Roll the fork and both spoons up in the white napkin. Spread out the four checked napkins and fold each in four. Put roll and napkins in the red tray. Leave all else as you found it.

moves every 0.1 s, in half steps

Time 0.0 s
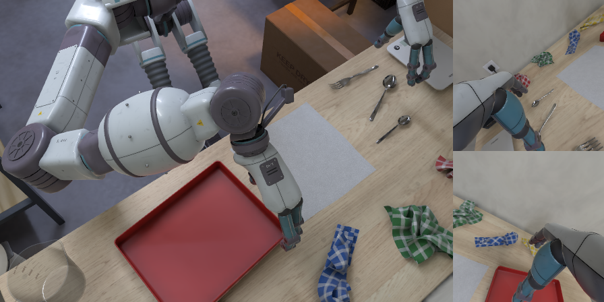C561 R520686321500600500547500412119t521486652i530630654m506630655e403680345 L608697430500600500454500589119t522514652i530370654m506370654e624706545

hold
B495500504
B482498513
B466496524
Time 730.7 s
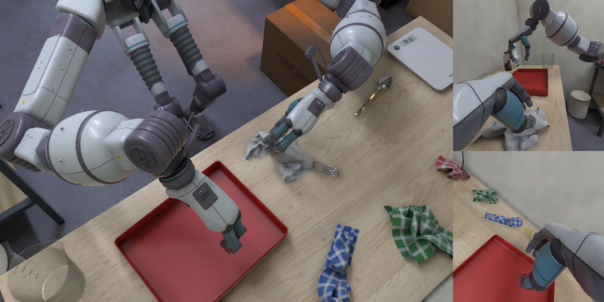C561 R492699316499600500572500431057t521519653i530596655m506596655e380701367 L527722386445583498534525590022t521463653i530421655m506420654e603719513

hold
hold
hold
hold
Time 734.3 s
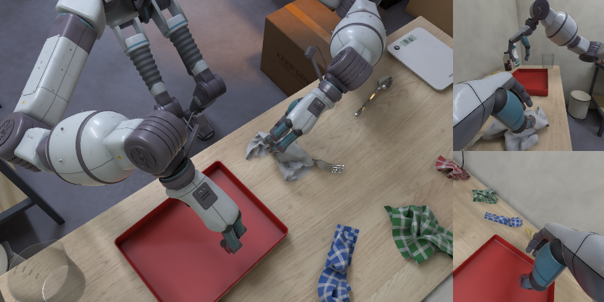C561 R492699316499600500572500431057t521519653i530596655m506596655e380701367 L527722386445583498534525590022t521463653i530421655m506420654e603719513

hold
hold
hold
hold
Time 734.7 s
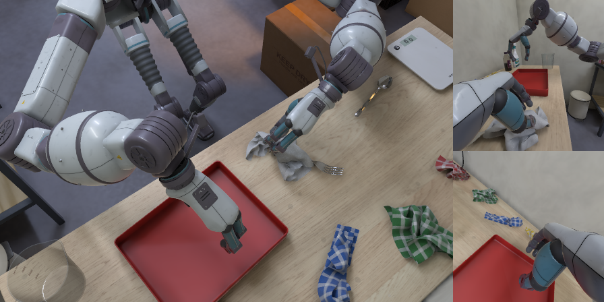C561 R492699316499600500572500431057t521519653i530596655m506596655e380701367 L527722386445583498534525590022t521463653i530421655m506420654e603719513

hold
hold
hold
hold
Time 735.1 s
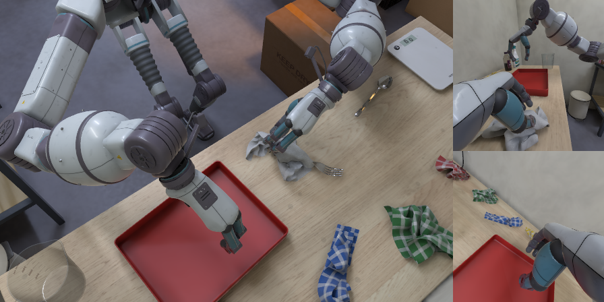C561 R492699316499600500572500431057t521519653i530596655m506596655e380701367 L527722386445583498534525590022t521463653i530421655m506420654e603719513

hold
hold
hold
hold
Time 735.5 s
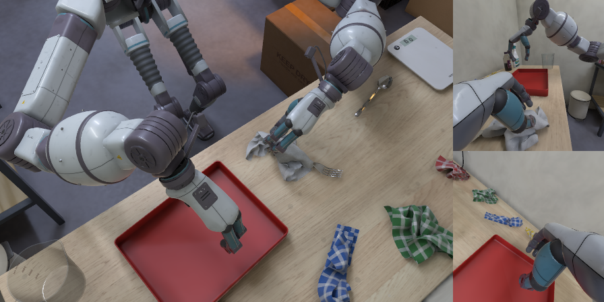C561 R492699316499600500572500431057t521519653i530596655m506596655e380701367 L527722386445583498534525590022t521463653i530421655m506420654e603719513

hold
hold
hold
hold
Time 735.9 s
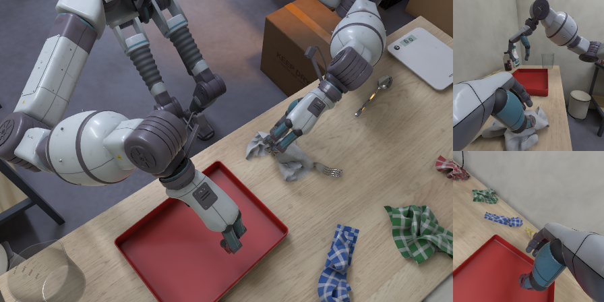C561 R492699316499600500572500431057t521519653i530596655m506596655e380701367 L527722386445583498534525590022t521463653i530421655m506420654e603719513

hold
hold
hold
hold
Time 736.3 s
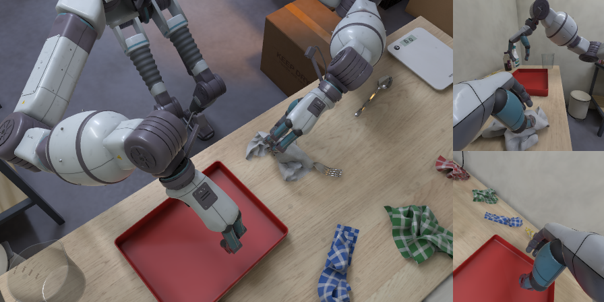C561 R492699316499600500572500431057t521519653i530596655m506596655e380701367 L527722386445583498534525590022t521463653i530421655m506420654e603719513

L500498500499498494500
L502494498499494486500
L502490496498492480500
L504488496498490478500
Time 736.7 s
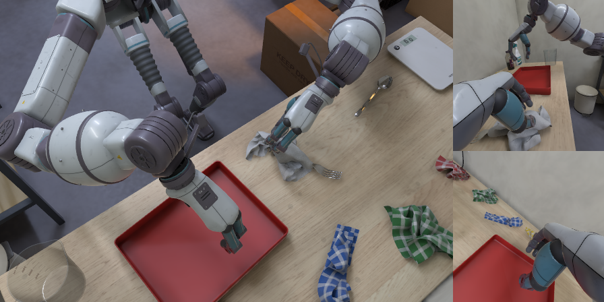C561 R492699316499600500572500431057t521519653i530596655m506596655e380700367 L528721386452588495533523591022t521463653i530421655m506420654e604715512

L504492498498490478500
L506492501498492480500
L506494501498494484500
L506496503499496488500
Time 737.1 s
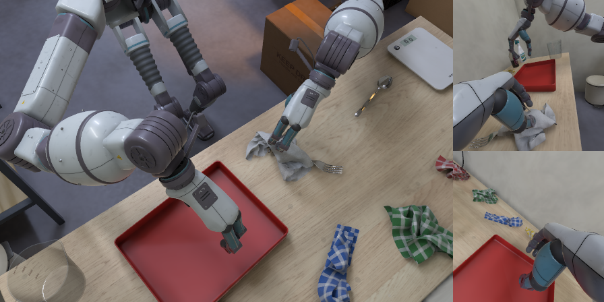C561 R492699316499600500572500431057t521519653i530596655m506596655e380700367 L530720385466594491531520593022t521463653i530421655m506420654e606709512

L505500507
L507500509
L507502515
L506502519
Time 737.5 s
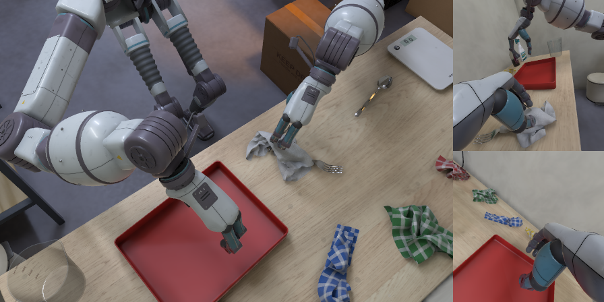C561 R492699316499600500572500431057t521519653i530596655m506596655e380701367 L531720387468594491530519593022t521463653i530421655m506420654e607709514

L504504520
L504504518
L505504515
L503504512
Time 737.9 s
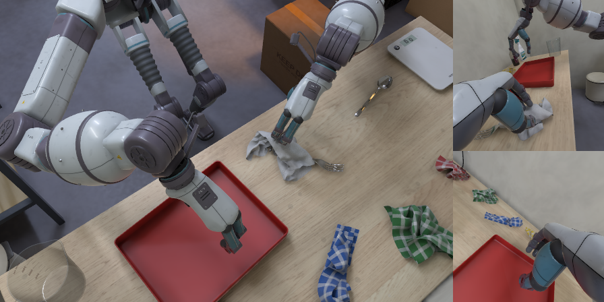C561 R492699316499600500572500431057t521519653i530596655m506596655e380701367 L532721391468594491530519593022t521463653i530421655m506420654e607709518

hold
hold
L500500500
hold
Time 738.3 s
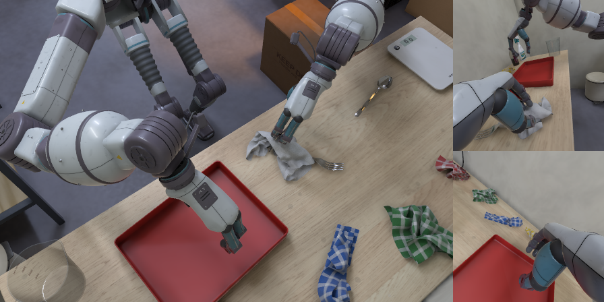C561 R492699316499600500572500431057t521519653i530596655m506596655e380701367 L532721392468594491530519593022t521463653i530421655m506420654e608709519

hold
L500500500503500508500
L498498500506500517500
L498498502510500525500
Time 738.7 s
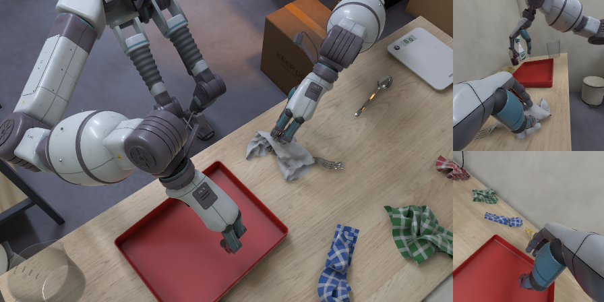C561 R492699316499600500572500431057t521519653i530596655m506596655e380701367 L532721392463593493529519594022t521463653i530421655m506420654e607710519

L498496502509500529500
L498498502510500527500e496516504
L496500500508500521500
L498502500507500513500i500500499
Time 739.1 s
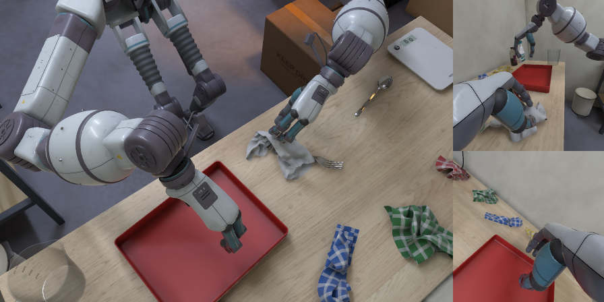C561 R492699316499600500572500431057t521519653i530596655m506596655e380700367 L531719393447585499526518595022t521463653i530420655m505421653e607713519

hold
L498506500503500506500m501499501
Li499501500m502499502
hold
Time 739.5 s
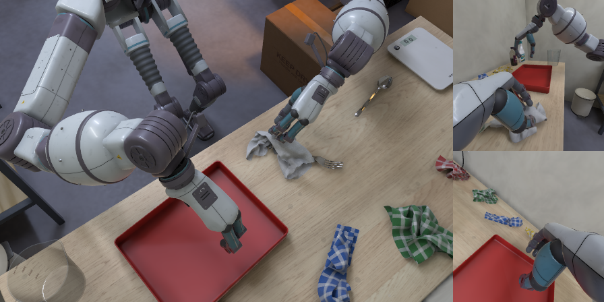C561 R492699316499600500572500431057t521519653i530596655m506596655e380700367 L531719393447585499526518595022t521463653i531420654m505421654e607713519

L498508502
L498504500503500508500
L498500500503500510500
L498500502505500513500m499500499
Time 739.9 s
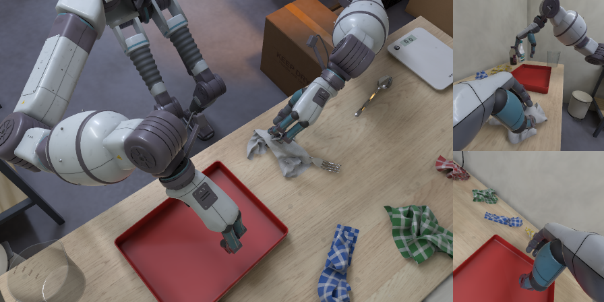C561 R492699316499600500572500431057t521519653i530596655m506596655e380700367 L530720393443582501525517595022t521463653i530421654m507420655e606715519

L498502500505500513500
L498502500505502511500
L498502500503502508500
hold
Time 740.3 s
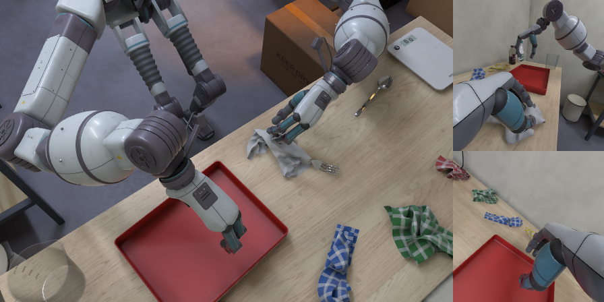C561 R492699316499600500572500431057t521519653i530596655m506596655e380700367 L529720393436577504525516596022t521463653i530421654m506420654e605717519

hold
hold
hold
hold
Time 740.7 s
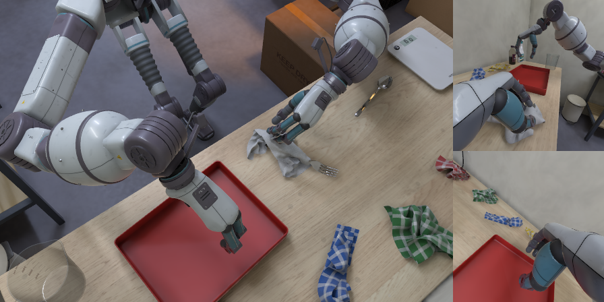C561 R492699316499600500572500431057t521519653i530596655m506596655e380700367 L529720393436577504525516596022t521463653i530421654m506420654e605718519

hold
hold
hold
hold
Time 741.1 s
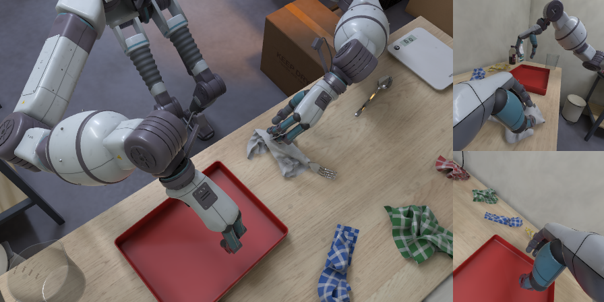C561 R492699316499600500572500431057t521519653i530596655m506596655e380700367 L529720393436577504525516596022t521463653i530421654m506420654e605718519

hold
hold
hold
hold
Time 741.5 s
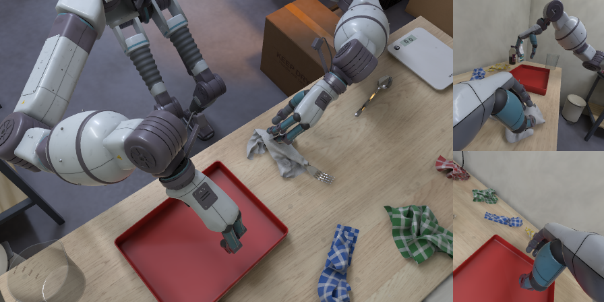C561 R492699316499600500572500431057t521519653i530596655m506596655e380700367 L529720393436577504525516596022t521463653i530421654m506420654e605718519

hold
hold
hold
hold
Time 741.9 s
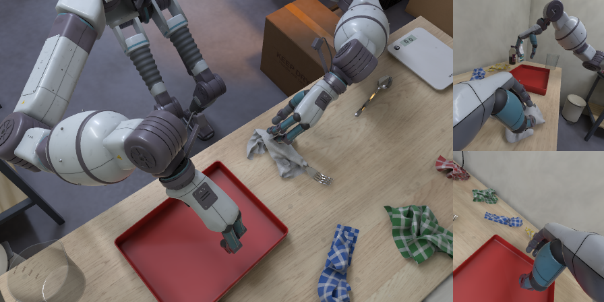C561 R492699316499600500572500431057t521519653i530596655m506596655e380700367 L529720393436577504525516596022t521463653i530421654m506420654e605718519

R508500505500494500500t501501501i500498500m500498500 L502500502
R515500507500488500500t501504501i500495500m500495500 L502498504
R521502512500482500500t501508500i500492500m500492500 L504498504
R525502514500480500500t500510500i500490500m500490500 L504498504
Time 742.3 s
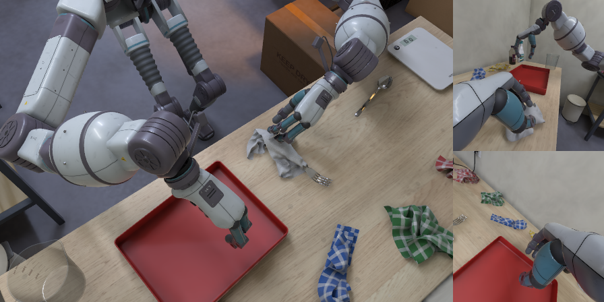C561 R495699318499600499578500438045t522525654i530590655m506590655e381701367 L530720394436577504525516596022t521463653i530421654m506420654e605717520

R529502517500476500500t500511500i500489500m500489500 L504498504
R532502521502474500500t500511500i500489500m500489500 L503498506
R536504521502472500500t500511500i500494500m500494500 L503498506
R538504524500470500500t500504499i500494499m500494499 L503498508
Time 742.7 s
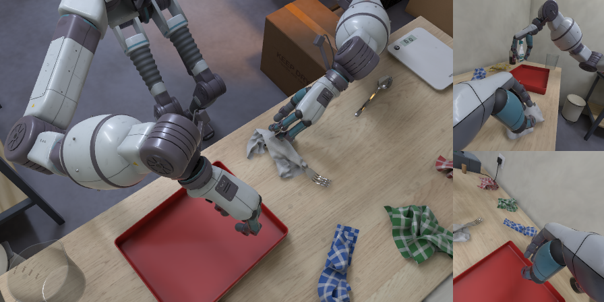C561 R501699322499600500588501452021t522537654i530579655m506578655e387702366 L530719395436577504525516596022t521463653i530421654m506420654e606717521

R540504526500466498500t500504500i500495500 L503498508
R540504526500466498500t500502499i500497499m500498499 L505498509
R542506526500466500500t500510497i499494498m500497499 L505496509
R544506528500466500500t500502500i500499500m500499500 L505498509
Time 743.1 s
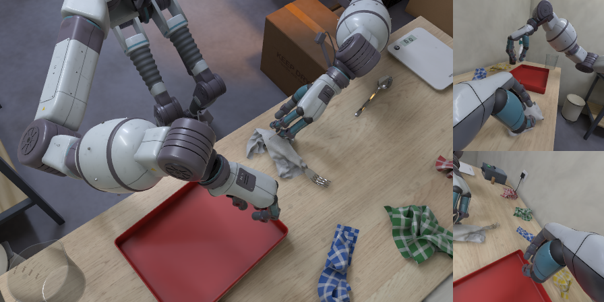C561 R511700328499600499598500478008t522544652i530572653m506574654e394703365 L531718397436577504525516596022t521463653i530421654m506420654e606717523

R546506528502464500500t500503500i500498500e543498496 L505498507
R544506528502464500500t501508498i500495498m500498499 L505498507
R542506528500466500500t500499500i500501500m500501500 L505496509
R542506528500466500500t499495501m500501500 L505498509
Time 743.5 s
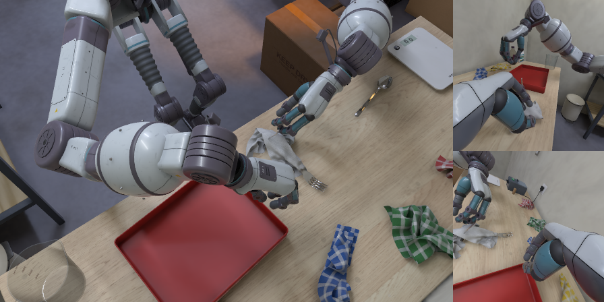C561 R520702334499600499600501503005t522547652i530571653m506574654e403704364 L533718399436577504525516596022t521463653i530421654m506420654e607717525

R540506528500468500500t499493502m500501501 L505498507
R540506528502468500500i500502501 L505498507
R537508530502468500500 L503498506500502498500
R539510530500468500500 L503498506500504496500
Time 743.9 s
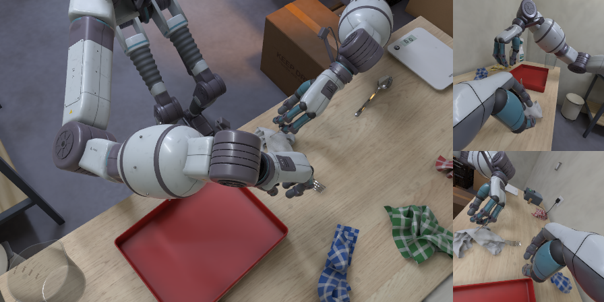C561 R528703339500600500597500524013t521541653i530574655m506574654e414704364 L533718400437577504525516595022t521463653i530421654m506420654e607716526

R541512532500466500500 L501498506501506492500
R541514534500462500500 L502496504499508490500
R543516534500462500500 L500496504499510488500e505478488
R543516536500462500500 L500496504500512484500
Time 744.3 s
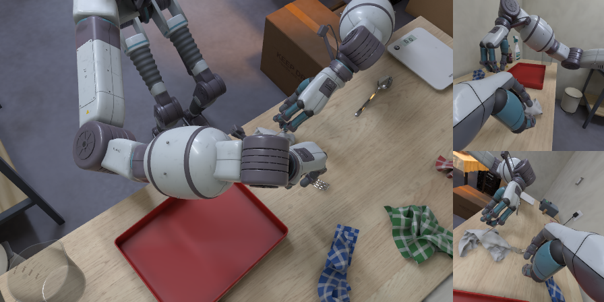C561 R538706347500600500585500552013t521541653i530574655m506574654e425704365 L534717401444582508533514594022t521463653i530421654m506420654e607714524

R543518538500462500500 L500496504500512482500
R541520536500462500500 L500496504500514482500
R541522534500466502500e555492511 L502496504500514484500
R539522534500468502500 L502498504500512484500
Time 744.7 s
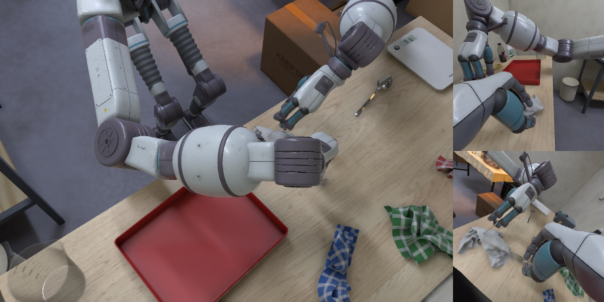C561 R546711354500600499569501573013t521541653i530574655m506574654e437704368 L535717402455589512543510590022t521463653i530421654m506420654e608709520

R535522533500472500500 L501498506500512484500
R533522531500474500500 L501496508499512486500
R526522525500480500500 L501496508499508490500
R524524522500486500500 L503498508499506492500
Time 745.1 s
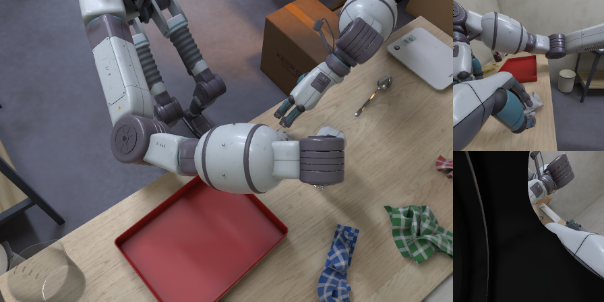C561 R553715360500600500555500583013t521541653i530574655m506574654e447704371 L535717404465592514550506586022t521463653i530421654m506420654e608707518

R518526518500492500500 L509500509501504494500
R515528513 L513500513
R509532511 L518502518
R509536511 L524502522
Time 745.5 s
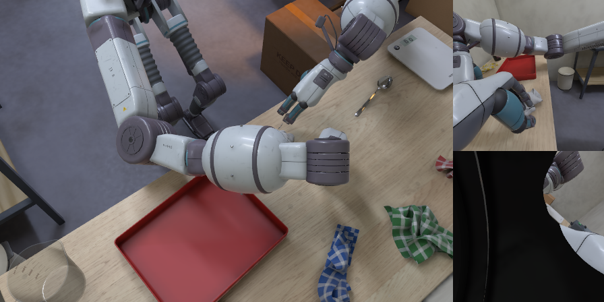C561 R555722363499600500553501585013t521541653i530574655m506574654e449707372 L539717407467593515551505586022t521463653i530421654m506420654e609706520

R507532509 L524502522
R505524507 L520502518
R502514504 L511502511
hold
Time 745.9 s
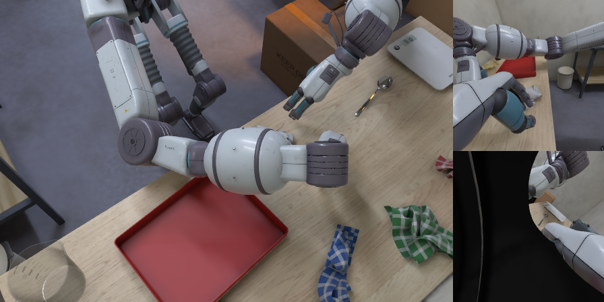C561 R556726364500600500553501585013t521541653i530574655m506574654e449711373 L542717410466593514551505586022t521463653i530421654m506420654e609706525

hold
hold
hold
Li500499500
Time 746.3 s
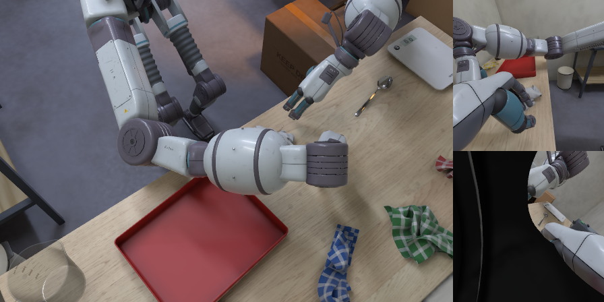C561 R556726364500600500553500585013t521541653i530574655m506574654e449711373 L542717410466593515551505586022t521463653i530421654m506420654e609706525

Lt518493500i501483502m500494502
Lt548472490i503455498m499465506
Lt560450472i506426483m500427497
Lt543435453i506428469m501415480
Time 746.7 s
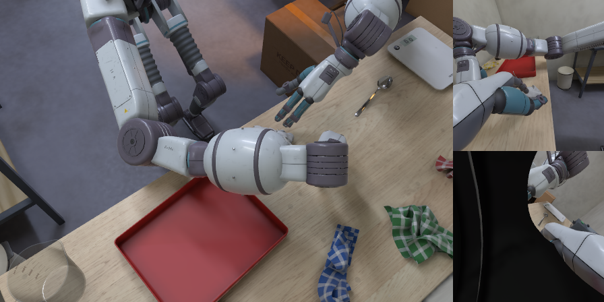C561 R556726364500600500553500585013t521541653i530574655m506574654e449711373 L542717410466593515551505586040t570438644i533374652m505381661e609706525

Lt503434447i504453471m501437473
Lt488458465i502478481m501469480
Lt490483486i501494495m500484486
Lt496497498i500509507m500496496
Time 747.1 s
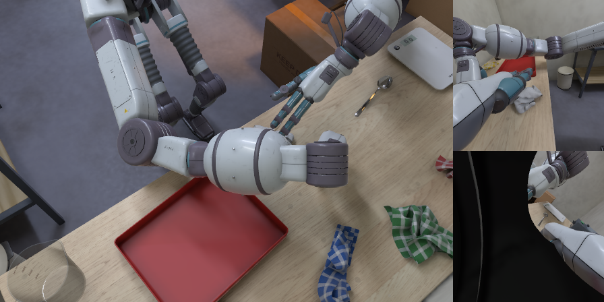C561 R556726364500600500553500585013t521541653i530574655m506574654e449711373 L542717410466593515551505586034t578375593i537326624m506315631e609706525

Lt502502501i498536517m500521512
Lt504504503i496559511m501555517
Lt507506503i497555499m501567505
Li499535490m501551493
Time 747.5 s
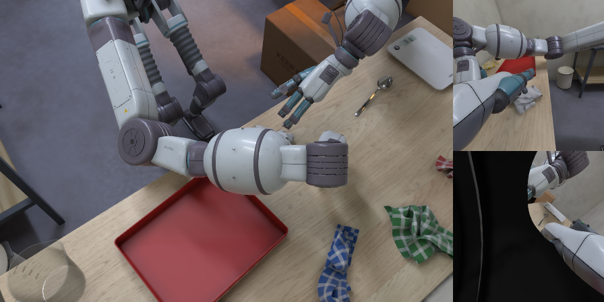C561 R556726364500600500553500585013t521541653i530574655m506574654e449711373 L542717410466593515551505586000t582380596i533391635m507379644e609706525

hold
Lt501502502i500504497m500509496
hold
hold
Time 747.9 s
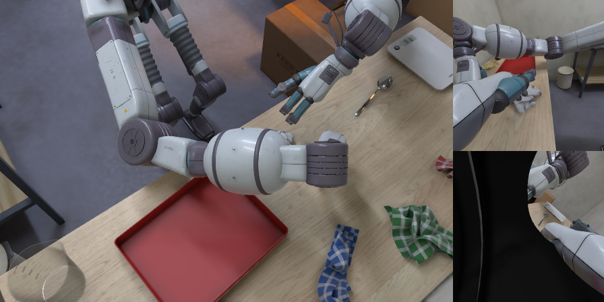C561 R556726364500600500553500585013t521541653i530574655m506574654e449711373 L542717410466593515551505586000t583382598i533399630m507395638e609706525

hold
hold
hold
hold
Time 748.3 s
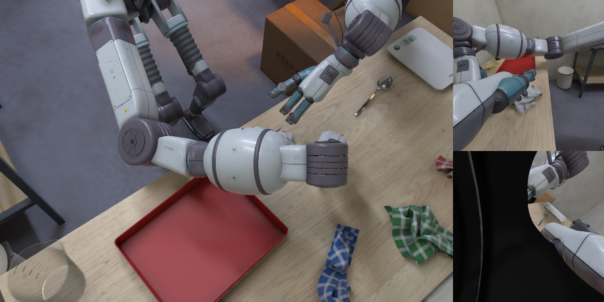C561 R556726364500600500553500585013t521541653i530574655m506574654e449711373 L542717410466593515551505586000t583382598i533399630m507395638e609706525

hold
hold
hold
hold
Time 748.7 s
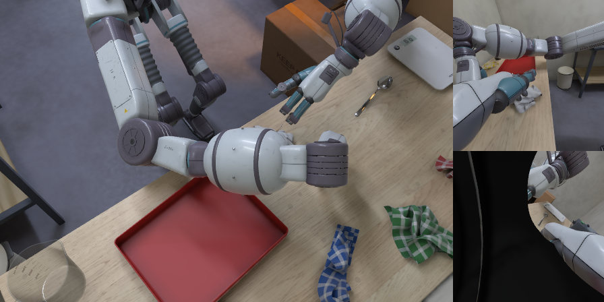C561 R556726364500600500553500585013t521541653i530574655m506574654e449711373 L542717410466593515551505586000t583382598i533399630m507395638e609706525

hold
hold
hold
hold
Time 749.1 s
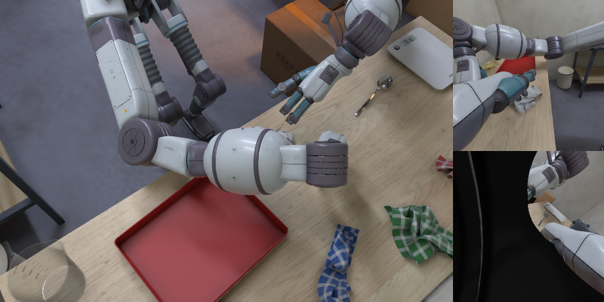C561 R556726364500600500553500585013t521541653i530574655m506574654e449711373 L542717410466593515551505586000t583382598i533399630m507395638e609706525

hold
hold
hold
hold
